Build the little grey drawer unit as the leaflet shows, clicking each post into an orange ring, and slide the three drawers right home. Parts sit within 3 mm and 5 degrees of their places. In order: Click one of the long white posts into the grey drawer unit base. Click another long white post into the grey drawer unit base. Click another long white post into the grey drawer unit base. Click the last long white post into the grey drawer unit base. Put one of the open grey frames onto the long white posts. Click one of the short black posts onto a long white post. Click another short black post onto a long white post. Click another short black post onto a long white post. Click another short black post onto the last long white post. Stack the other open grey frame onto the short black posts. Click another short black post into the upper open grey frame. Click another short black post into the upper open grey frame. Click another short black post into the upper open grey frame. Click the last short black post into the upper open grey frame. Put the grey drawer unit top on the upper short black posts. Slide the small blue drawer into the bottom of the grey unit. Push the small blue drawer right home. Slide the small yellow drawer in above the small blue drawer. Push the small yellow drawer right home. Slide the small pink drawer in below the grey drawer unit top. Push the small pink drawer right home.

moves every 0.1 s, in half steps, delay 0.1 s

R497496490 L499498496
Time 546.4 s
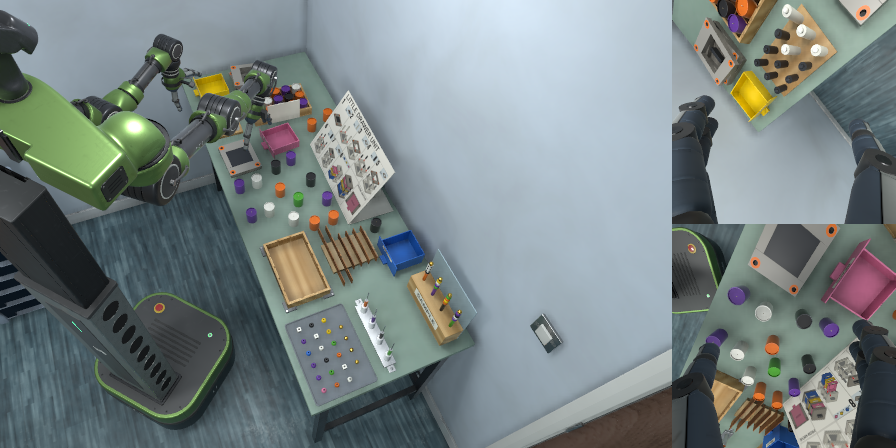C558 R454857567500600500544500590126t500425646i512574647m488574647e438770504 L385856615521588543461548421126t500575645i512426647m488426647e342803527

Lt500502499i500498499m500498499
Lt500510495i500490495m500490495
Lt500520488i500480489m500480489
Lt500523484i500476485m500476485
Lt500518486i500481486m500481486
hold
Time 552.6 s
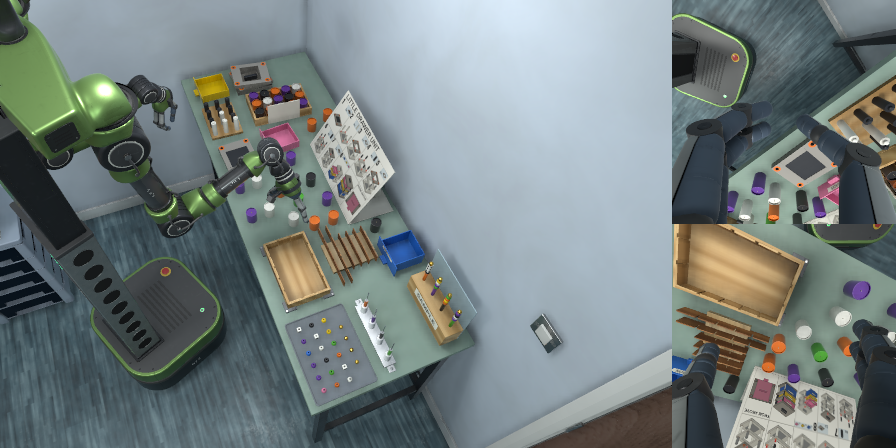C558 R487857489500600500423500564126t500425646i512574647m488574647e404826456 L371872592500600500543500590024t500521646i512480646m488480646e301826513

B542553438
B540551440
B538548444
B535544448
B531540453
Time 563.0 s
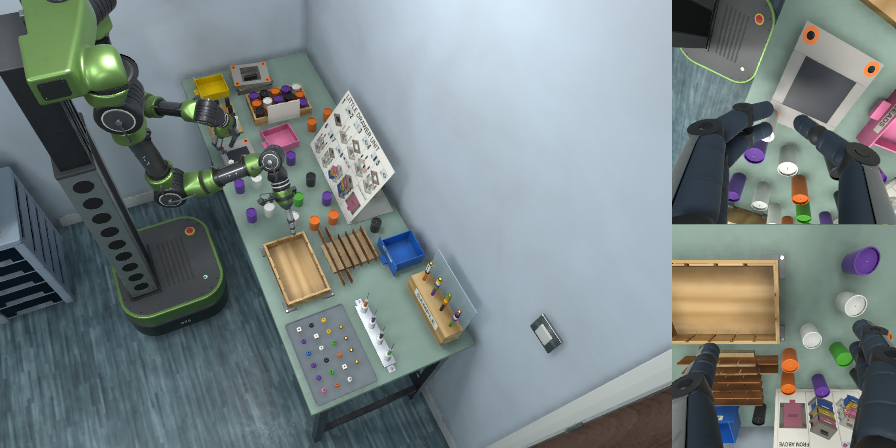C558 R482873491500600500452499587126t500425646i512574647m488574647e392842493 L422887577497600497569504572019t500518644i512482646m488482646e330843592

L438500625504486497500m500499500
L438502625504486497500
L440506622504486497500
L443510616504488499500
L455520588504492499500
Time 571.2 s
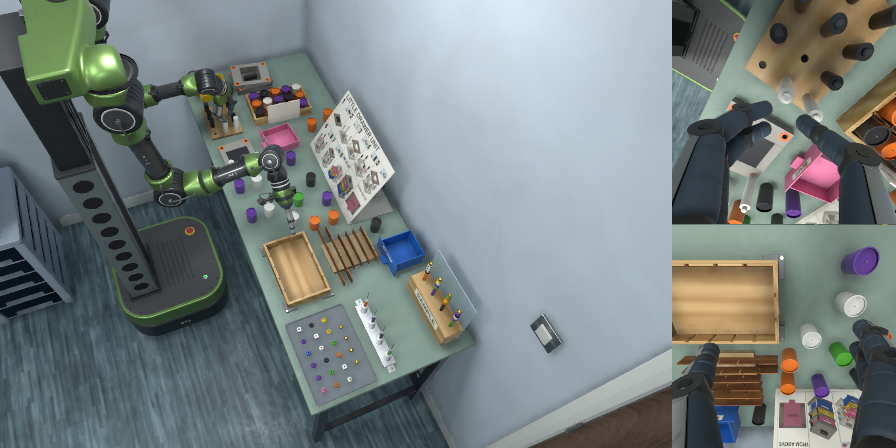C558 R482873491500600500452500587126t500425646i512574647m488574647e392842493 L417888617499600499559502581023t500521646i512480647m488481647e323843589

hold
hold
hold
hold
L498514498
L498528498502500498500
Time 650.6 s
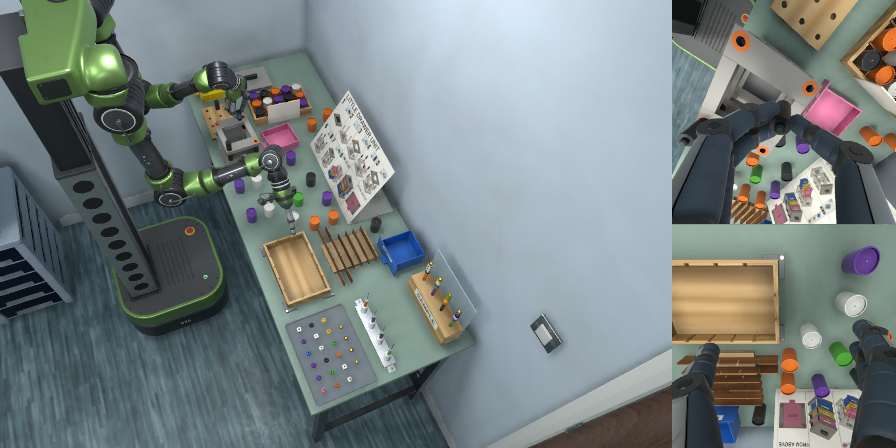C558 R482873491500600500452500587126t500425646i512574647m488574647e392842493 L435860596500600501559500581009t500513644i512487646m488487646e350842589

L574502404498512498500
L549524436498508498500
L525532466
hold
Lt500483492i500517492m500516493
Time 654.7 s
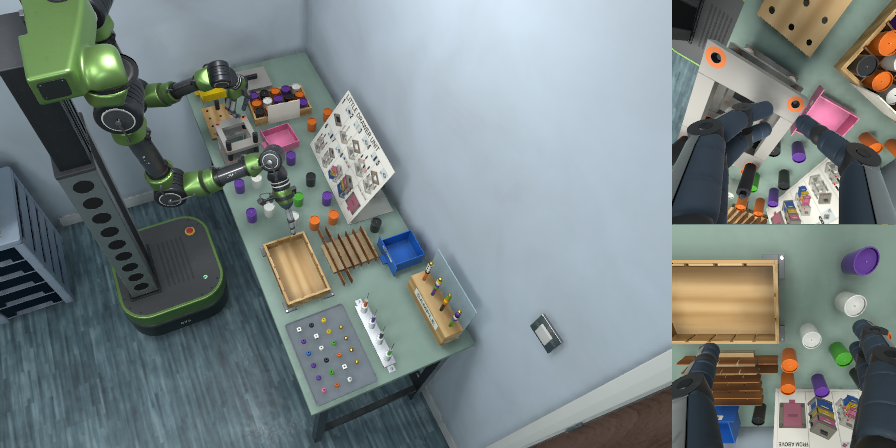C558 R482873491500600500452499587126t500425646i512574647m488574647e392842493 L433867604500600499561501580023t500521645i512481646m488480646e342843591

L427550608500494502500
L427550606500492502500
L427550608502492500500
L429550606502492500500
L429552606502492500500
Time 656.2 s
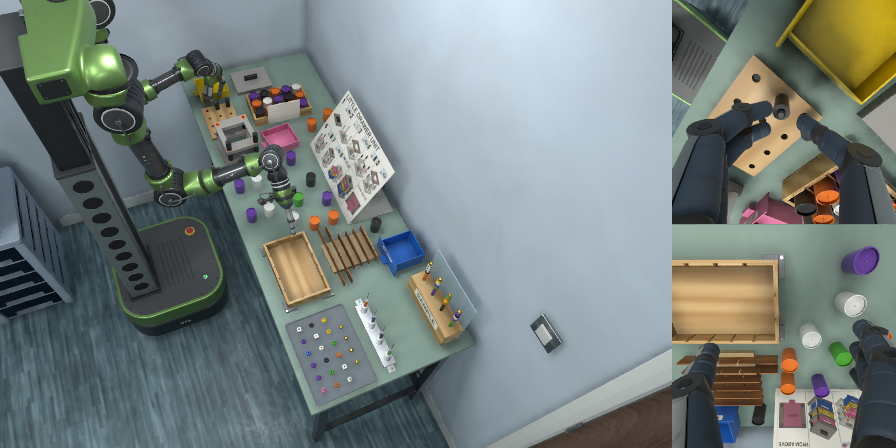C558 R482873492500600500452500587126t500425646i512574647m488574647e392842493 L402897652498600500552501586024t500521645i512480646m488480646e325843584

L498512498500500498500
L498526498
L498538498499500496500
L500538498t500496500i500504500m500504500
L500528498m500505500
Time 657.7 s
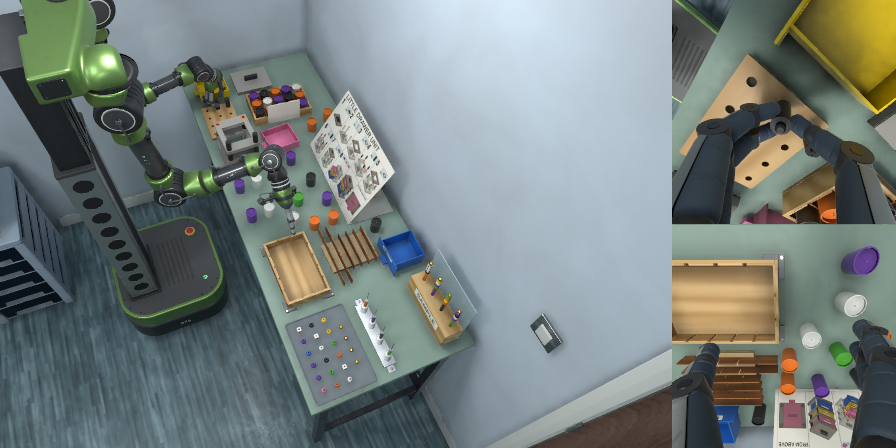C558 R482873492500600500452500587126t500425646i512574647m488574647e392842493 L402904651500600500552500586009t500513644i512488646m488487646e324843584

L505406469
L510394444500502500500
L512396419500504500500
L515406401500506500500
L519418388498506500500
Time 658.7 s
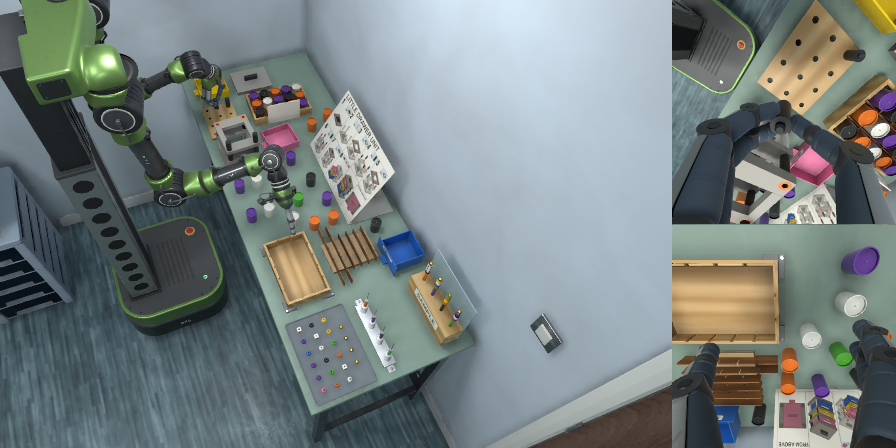C558 R482873492500600500452500587126t500425646i512574647m488574647e392842493 L409870618500600501557499582009t500513644i512487646m488487646e318842588

L523438375498506500500
L520456392
L514482421
L507502452t500483492i500515493m500516493
L503508477
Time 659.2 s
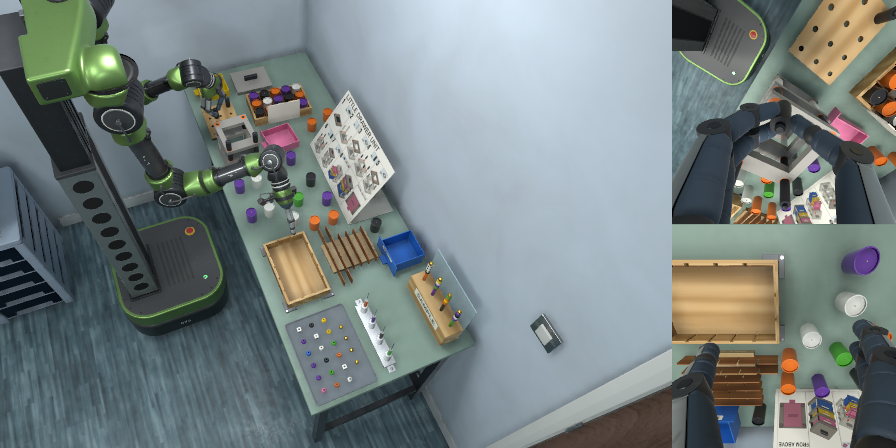C558 R482873491500600500452500587126t500425646i512574647m488574647e392842493 L413861596500600500559500581009t500513644i512487646m488487646e325843592

hold
hold
hold
hold
L498506500494500503500
L498512500491500505500
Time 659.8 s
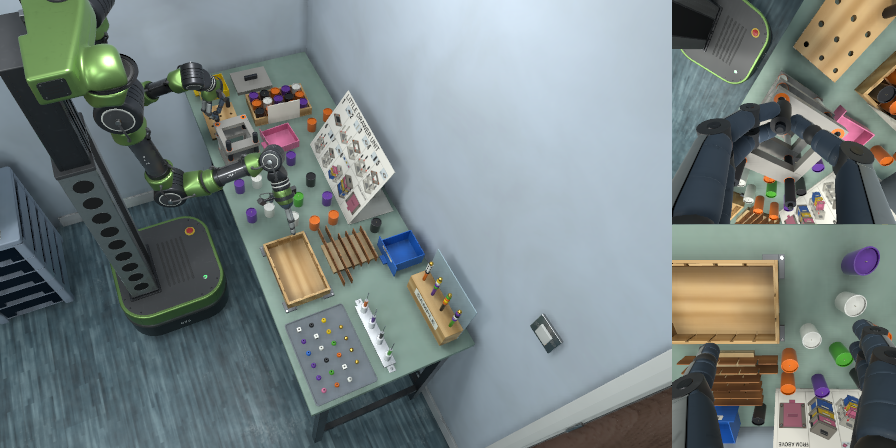C558 R482873491500600500452500587126t500425646i512574647m488574647e392842493 L413862595500600500559500581009t500513644i512488646m488487646e326843593

L498518500
L498520500
L498522500498500502500
L496524501
L496524499
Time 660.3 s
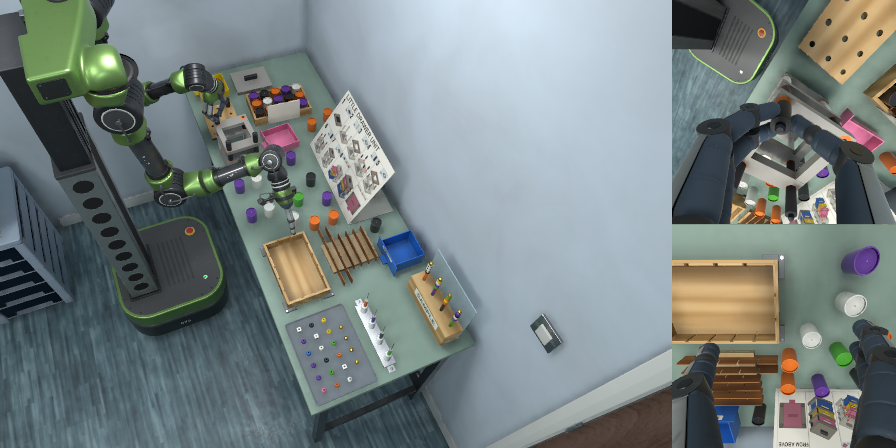C558 R482873491500600500452500587126t500425646i512574647m488574647e392842493 L413866595497600496559505581009t500513644i512488646m488487646e326843592

L498524500
L498526500
L498530500
L496530501
hold
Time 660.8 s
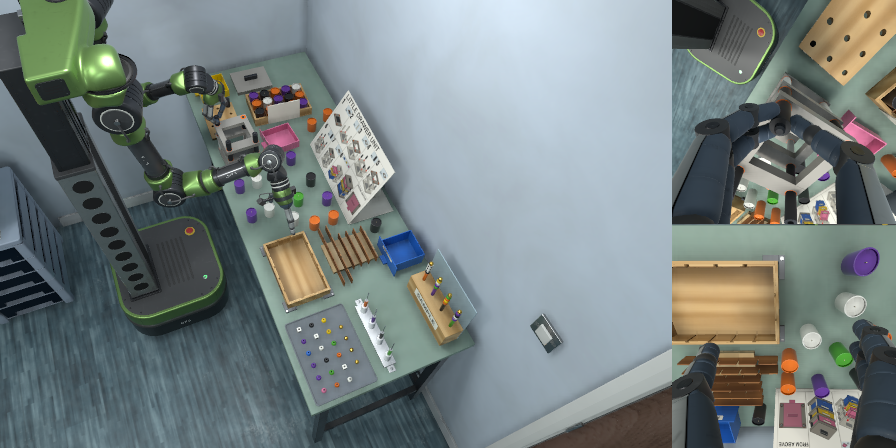C558 R482873491500600500452500587126t500425646i512574647m488574647e392842493 L413868595498600496559505581008t500512643i512487645m488487645e325843592

hold
hold
L498512498t500491497i500508498m500508498
L498500498t500501500i500501500m500501500
L498498500t500501500i500499500m500499500
Lt500502500i500497500m500497500
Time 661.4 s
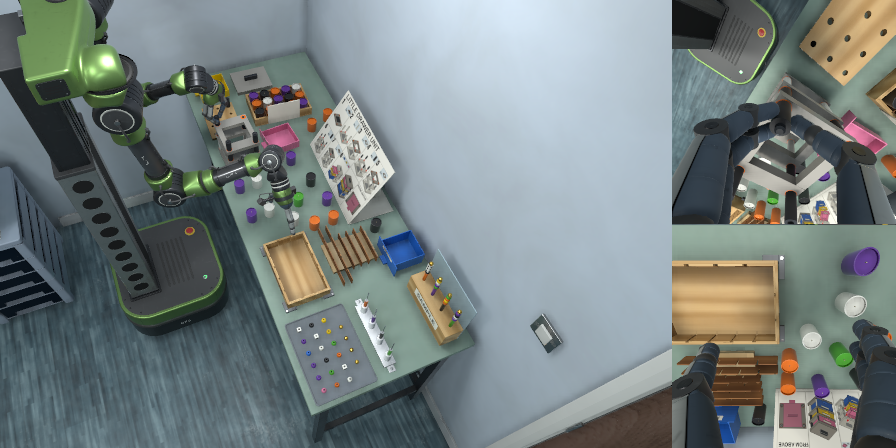C558 R482873491500600500452500587126t500425646i512574647m488574647e392842493 L413868595497600495559506581010t500514643i512487645m488487646e325843592

Lt500503500i500496500m500496500
Lt500506501i500494501m500493501
L498498498t500507502i500493501m500492501
L498494498m500495501
L498476500t500504501
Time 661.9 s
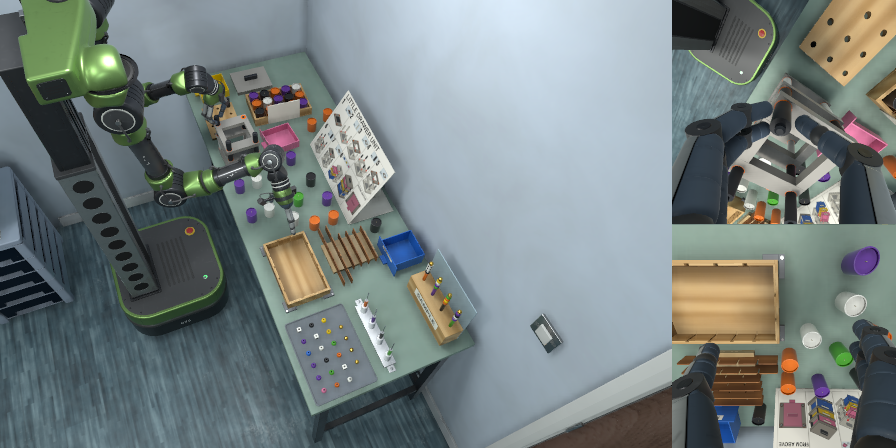C558 R482873491500600500452500587126t500425646i512574647m488574647e392842493 L413868595497600495559506581025t500521644i512479646m488479646e325843592

L499456504t500502501
L497436523t500495499i500504500m500505499
L497434547t500498501i500502501m500502500
L497466575502498500500t500495498i500504499m500505498
L497508600504496499500t500501500i500501500m500500501
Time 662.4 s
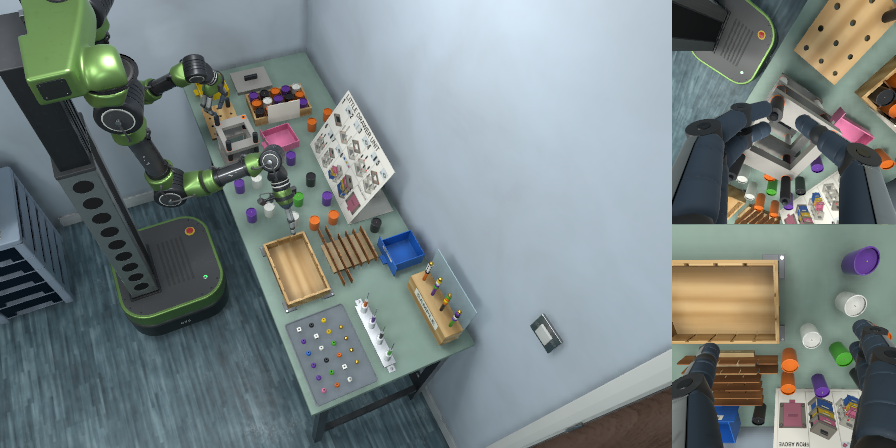C558 R482873491500600500452500587126t500425646i512574647m488574647e392842493 L413858599497600495559506581023t500520645i512480647m488480646e329843592

L495546610504496499500m500499500
L495566614504494499500i500499501m500499501
L495574612t500501501
L496576610504496497500
L496578610504496497500
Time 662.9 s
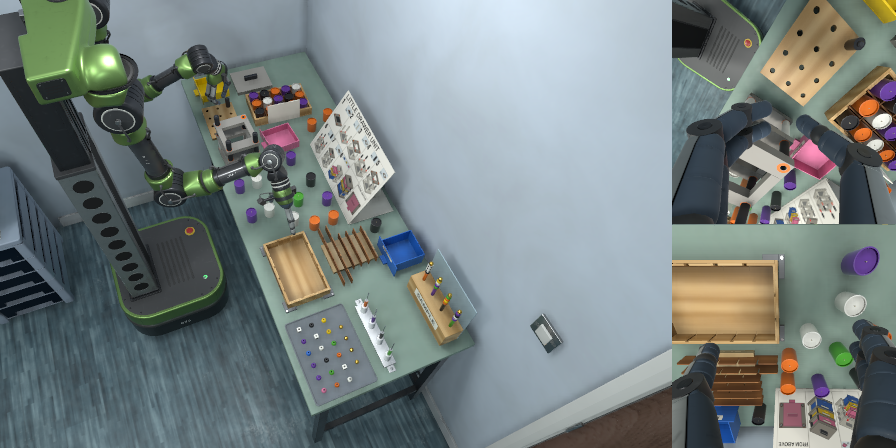C558 R482873492500600500452500587126t500425646i512574647m488574647e392842493 L413868621497600497556504583024t500521645i512480647m488480647e327843590

L495580610504494497500
L495580610504494497500
L496580610506494497500
L498580606
L497580598
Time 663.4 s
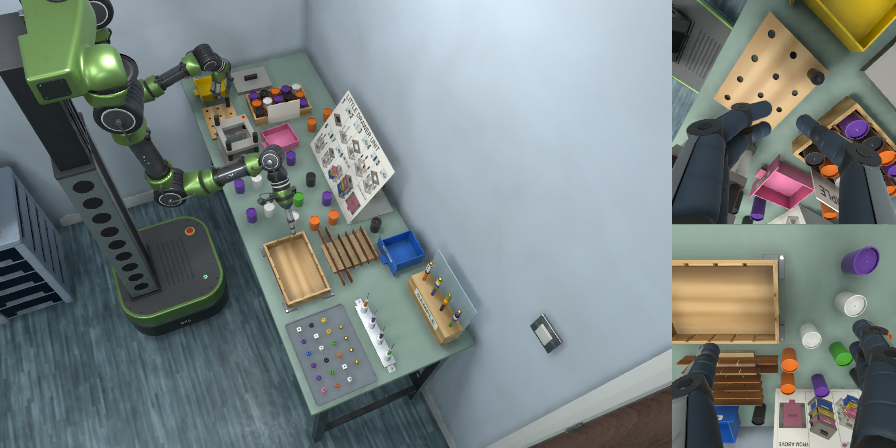C558 R482873492500600500452500587126t500425646i512574647m488574647e392842493 L413884644498600498553502585024t500521645i512480647m488480647e329843589

L497572571504498497500
L499558545
L497538521
hold
hold
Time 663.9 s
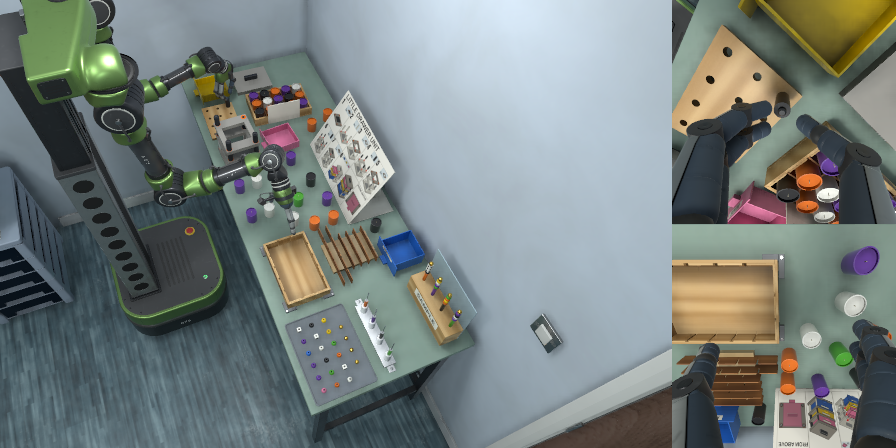C558 R482873492500600500452500587126t500425646i512574647m488574647e392842493 L412897656499600500552501585024t500521645i512480647m488480647e333843591

L498500498500500500500
hold
hold
L500514500
L500528500
L500538498
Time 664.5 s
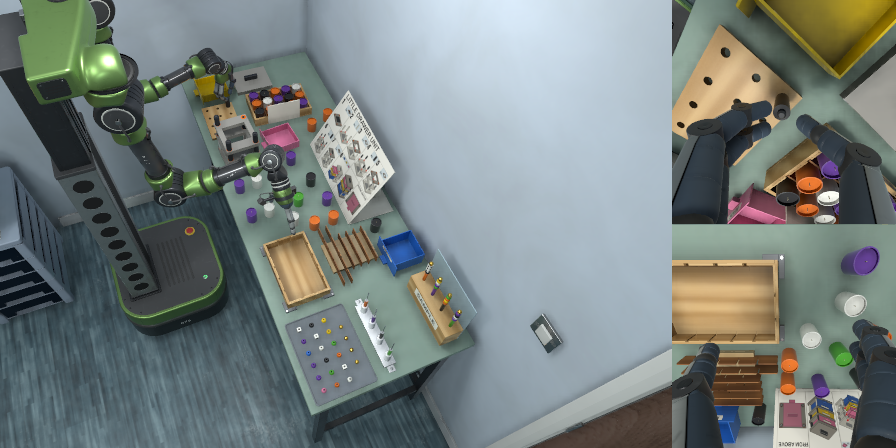C558 R482873492500600500452500587126t500425646i512574647m488574647e392842493 L412898656499600500552501585024t500521645i512480647m488480647e333843591

L500538498500498498500t500496500i500505500m500505500
L500528498t500495500m500506500
L498516498t500495500i500506500m500506500
Lt500495500i500506500m500506500
L498502500t500495500i500506500m500506500
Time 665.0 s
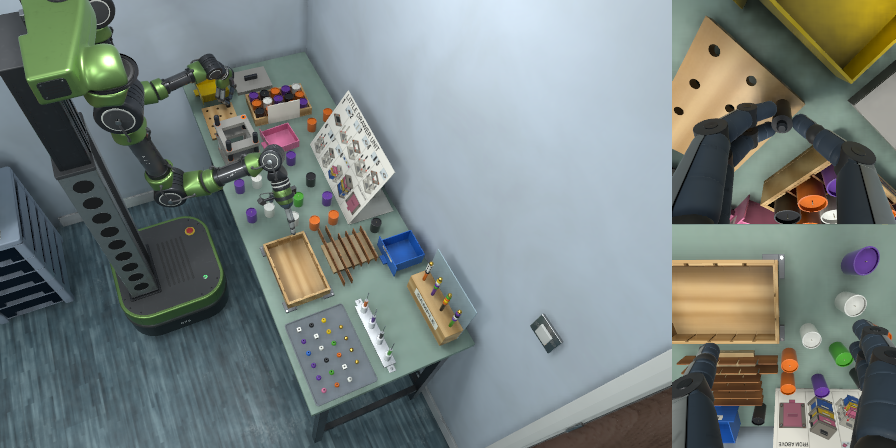C558 R482873492500600500452500587126t500425646i512574647m488574647e392842493 L413904656500600500552500586014t500516646i512485647m488486647e333843591

Lt500497499i500503499m500503499
Lt500489495i500509496m500509496
Lt500482491i500514493m500514493
Lt500480489i500516492m500516492
Lt500480490i500516493m500516493
L498496498
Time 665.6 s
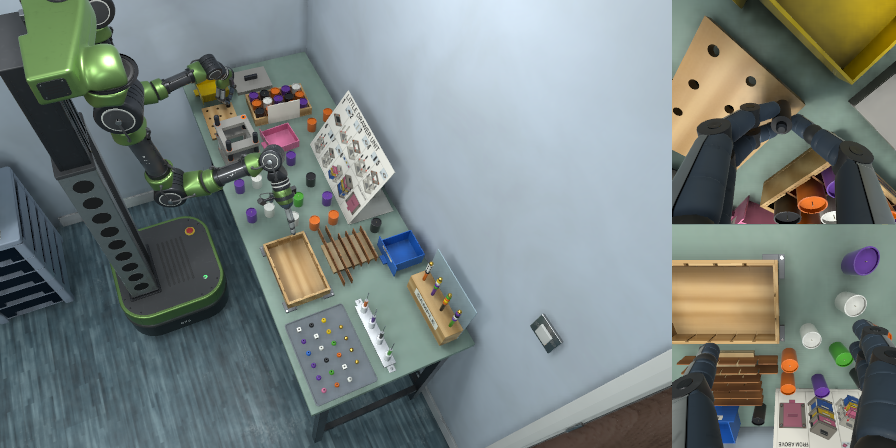C558 R482873492500600500452500587126t500425646i512574647m488574647e392842493 L413905656500600500552500586009t500513644i512487646m488488646e333843591

L498476498t500481491m500517493
L499452496
L507422483
L515400463
L527394439
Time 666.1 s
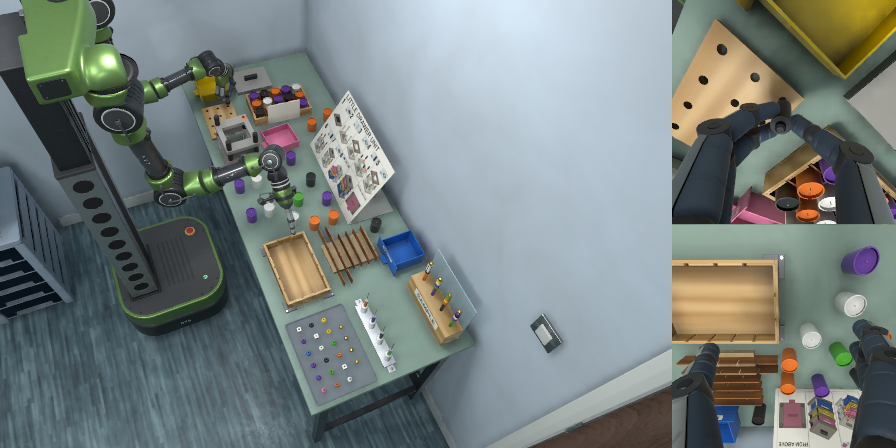C558 R482873492500600500452500587126t500425646i512574647m488574647e392842493 L413898655500600500552500586008t500513644i512487646m488488646e333843590

L535398422
L542410407500500500500
L547418398
L549426393
L550428391
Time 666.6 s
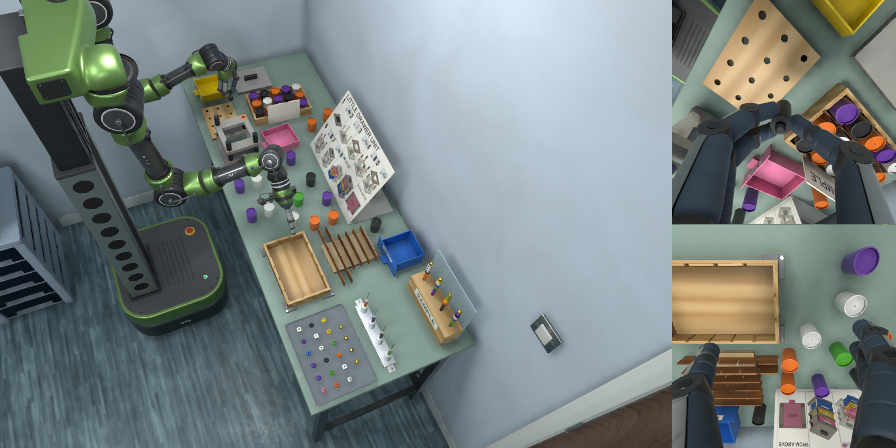C558 R482873492500600500452500587126t500425646i512574647m488574647e392842493 L420879640500600500552500586008t500513644i512487646m488488646e334843591

L550432389
L550432389500500500500
L548436390
L547442394
L536468418
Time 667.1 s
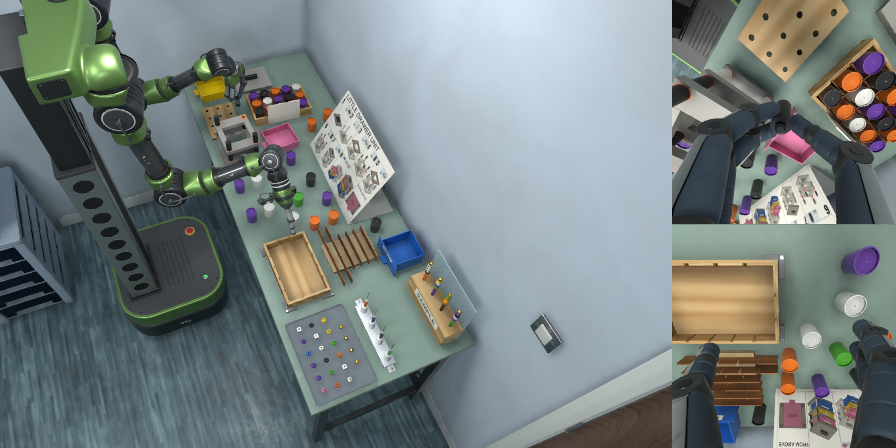C558 R482873492500600500452500587126t500425646i512574647m488574647e392842493 L431865617500600501552499586008t500513644i512487646m488488646e343843592

L524494446
L510506472
L502506490
hold
hold
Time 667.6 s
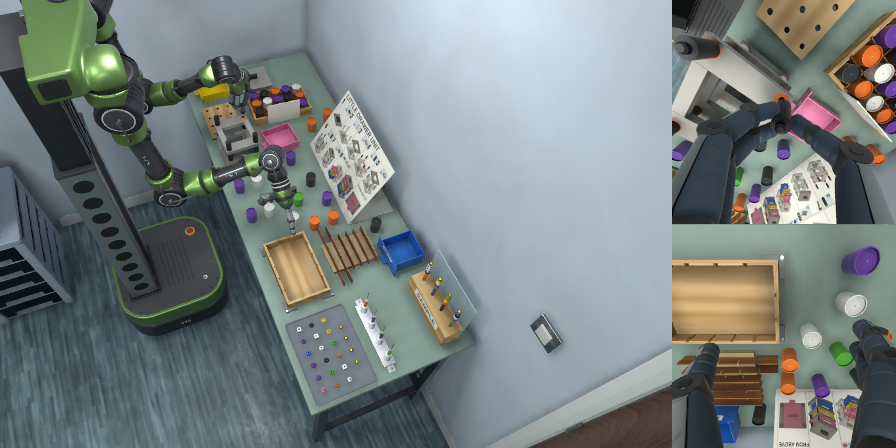C558 R482873491500600500452500587126t500425646i512574647m488574647e392842493 L437862606500600501552499586008t500513644i512487646m488488646e349842591

hold
L498506500494502501500
L500514500490500503500
L498520502490500503500
L498522502t500482492i500517493m500517492
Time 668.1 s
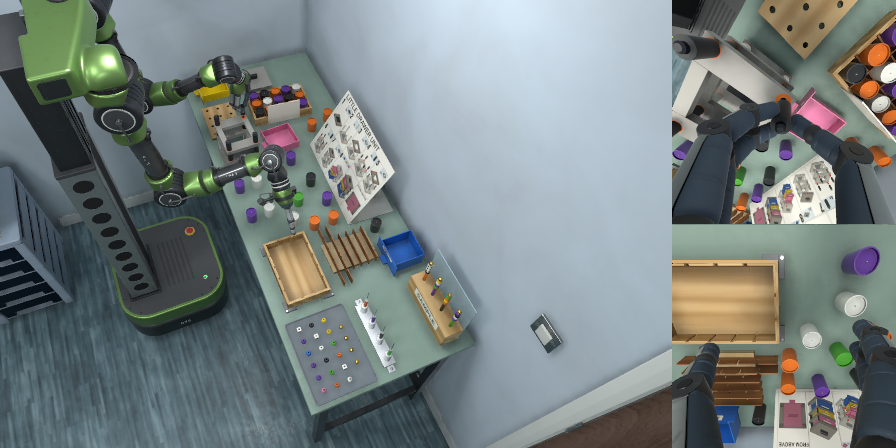C558 R482873491500600500452500587126t500425646i512574647m488574647e392842493 L437863606499600498552503585008t500513644i512487646m488488646e349842591

L498524500
L498524500
L498524500
L498524500
L496528499
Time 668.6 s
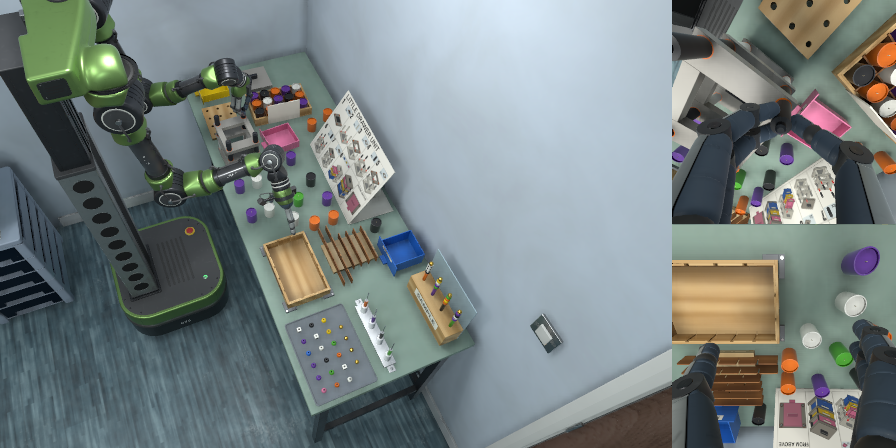C558 R482873491500600500452500587126t500425646i512574647m488574647e392842493 L437867606498600496552504585008t500513644i512487646m488488646e348842591

L496532501
L498532500t500481491m500516493
hold
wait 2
L496514499t500491496i500509497m500508497
L498500500t500501500i500501500m500501500
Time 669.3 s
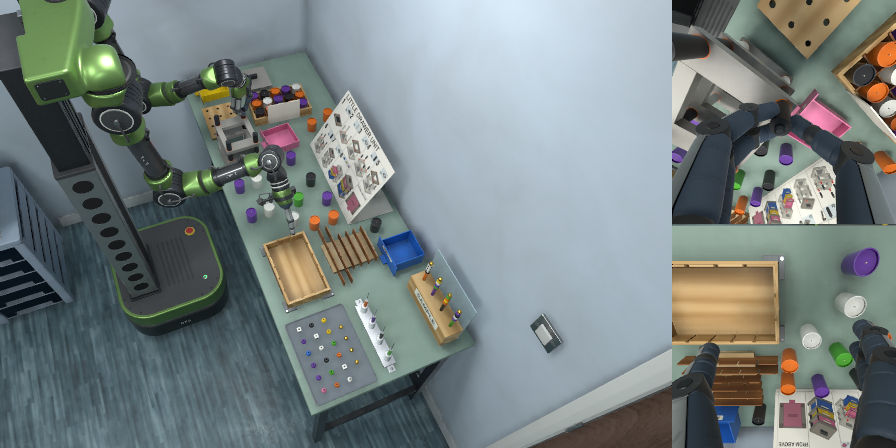C558 R482873491500600500452500587126t500425646i512574647m488574647e392842493 L437868606499600496552504585008t500512643i512487646m488488645e348842592

L498498500t500501500i500499500m500499500
Lt500502500i500497500m500498500
Lt500503500i500497500m500497500
Lt500507501i500493500m500492500
Lt500508502i500492501m500491501
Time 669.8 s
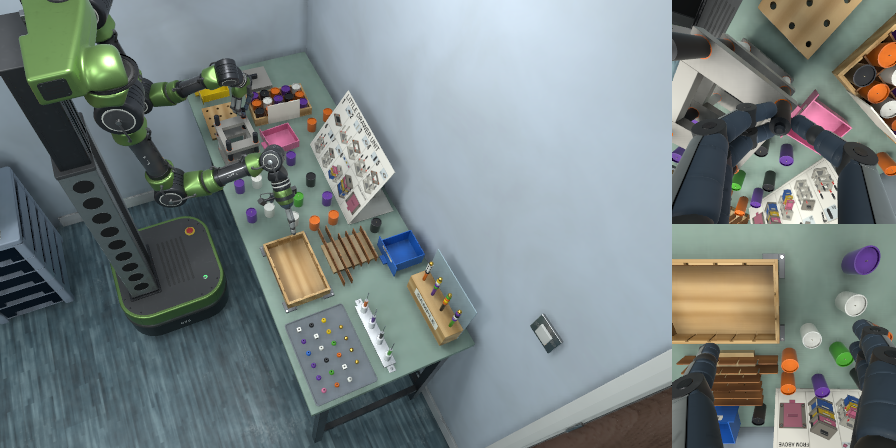C558 R482873492500600500452500587126t500425646i512574647m488574647e392843493 L437868606498600496552505585014t500516643i512484646m488485646e348842592

L498492500i500493501
L498474500t500512501i500488500m500488500
L497456505t500518500i500482500m500482500
L485456533500492500500t500524500i500477500m500476500
L469470565502482500500t500527500i500474500m500474500
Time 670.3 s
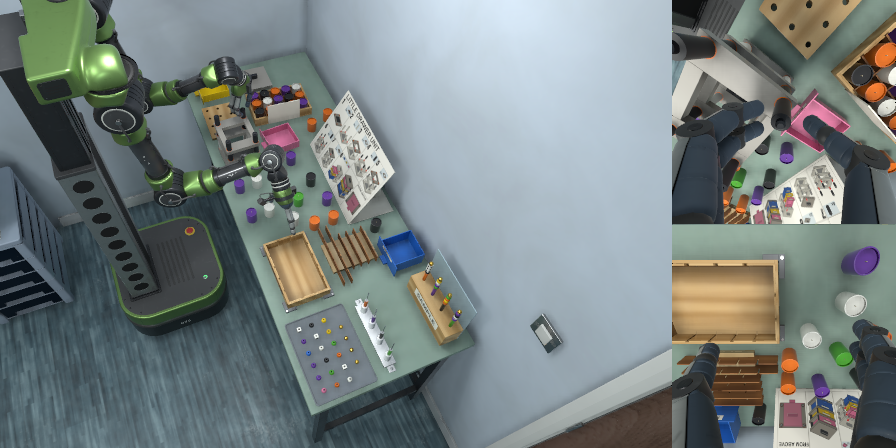C558 R482873491500600500452500587126t500425646i512574647m488574647e392842493 L437865606498600496552505585045t500531645i512469647m488470646e349842592

L458500593502472500500t500528500i500473500m500473500
L452526608502466500500t500527500i500472500m500473500
L455544618502464500500t500525496i500474496m500474496
L464552623502466500500t500517495i500484495m500483495
L475554625502466502500i500492496
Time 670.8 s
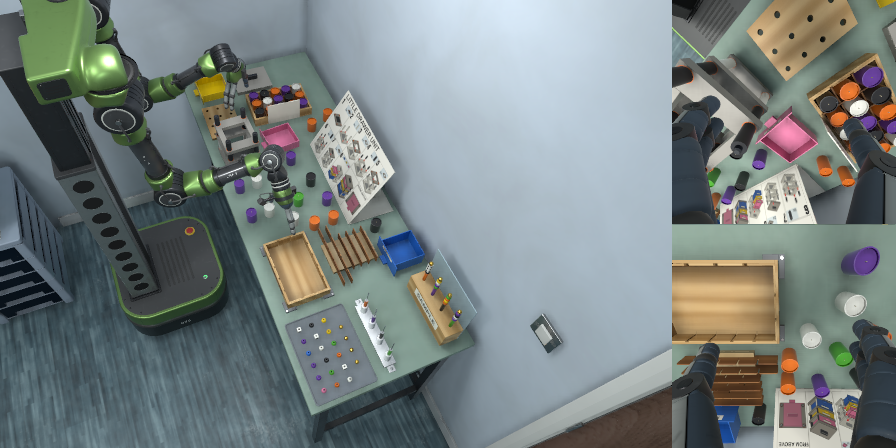C558 R482873491500600500452500587126t500425646i512574647m488574647e392842493 L431864621499600496538504592122t500570646i512431647m488431647e346843594

L485554626502466502500
L493554627504462501500
L499554626504460499500
L505554627504460499500
L509554626504460499500
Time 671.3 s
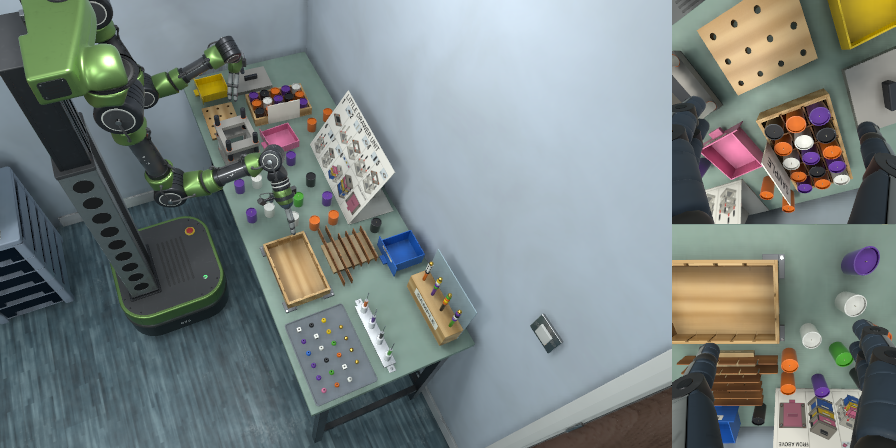C558 R482873492500600500452500587126t500425646i512574647m488574647e392842493 L427876650499600497510503599126t500582641i512419643m488419643e350842598

L513552625502462500500
L515552625502462500500
L517552625504462499500
L519554625504462499500
L516554621504462501500
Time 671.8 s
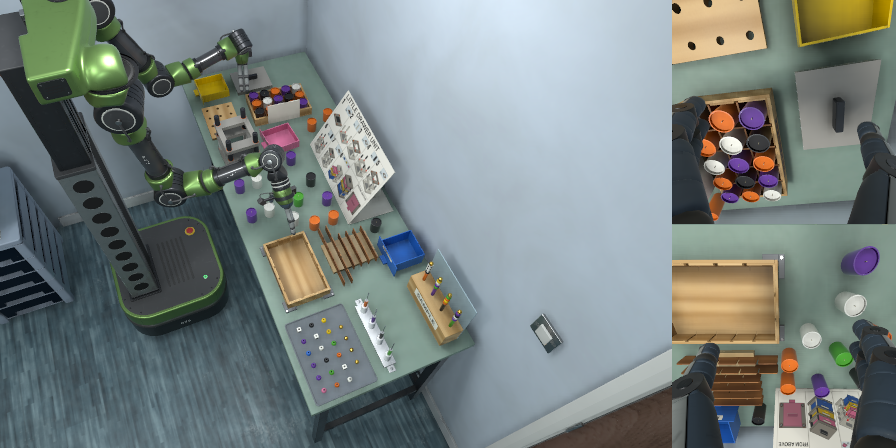C558 R482873492500600500452500587126t500425646i512574647m488574647e392842493 L430888676500600497483503598126t500582641i512419643m488419642e362837611

L515556613502466500500
L511552583502476500500
L506546552
L501530522
L501514508
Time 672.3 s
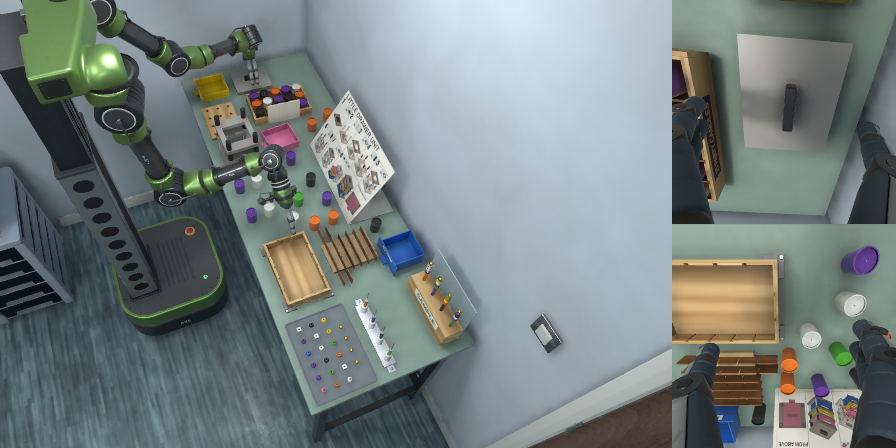C558 R482873492500600500452500587126t500425646i512574647m488574647e392842493 L433898696499600498463502593126t500582641i512419643m488419642e375827626

L500504500
hold
hold
hold
hold
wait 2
